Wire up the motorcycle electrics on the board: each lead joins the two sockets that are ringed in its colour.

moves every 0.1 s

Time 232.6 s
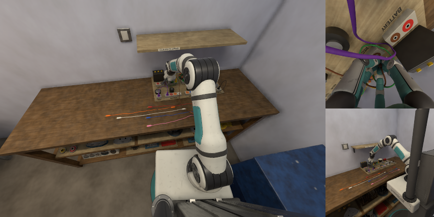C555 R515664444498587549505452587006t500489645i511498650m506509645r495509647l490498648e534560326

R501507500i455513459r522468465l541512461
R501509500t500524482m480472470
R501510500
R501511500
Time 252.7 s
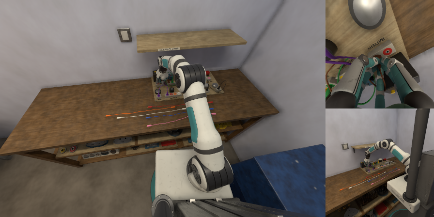C555 R497666442492595531480468593005t500488645i509497647m505507647r495509644l488500648e528569332

R502501499
R502499499
R502499499500500501500
hold
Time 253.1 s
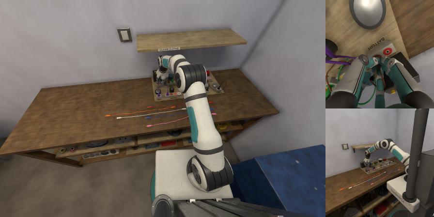C555 R497666442491595530480469593005t500487645i509497648m505507647r495509644l488500648e528568331

R501499499
hold
Ri461513463r519472471l541509463
R501500499t500518487i471510474m483477476r514479480l532506474
R501502499t500505496i491503491m495494492r503494495l511500491
Rt500494501i508498498m505507499r495505501l495495498
Rt500493502i510497500m507509501r493507503l493494499
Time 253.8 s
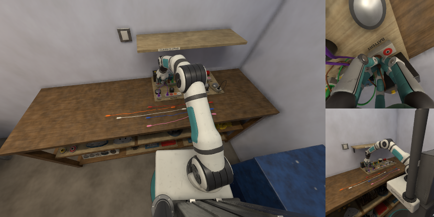C555 R497666442491595530480468593008t500486645i510496646m506509645r495510644l487499646e528568331

R501500499t500493502i511497500m507509501r492507503l493494500
R501497499i506498501m504505501r495505502l494495500
R502493494502500500500t500499500r499501501l498499501
R503490488504500501500t500501500i500500501
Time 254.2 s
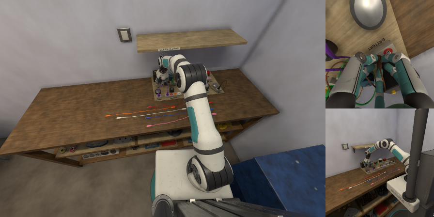C555 R498666441491595531480468592025t500479647i519494646m512516646r488516647l481493646e529567330

R504487483507500502500l501501501
R506486479509500502500
R507483472509500502500
R508479466507500502500i499500500
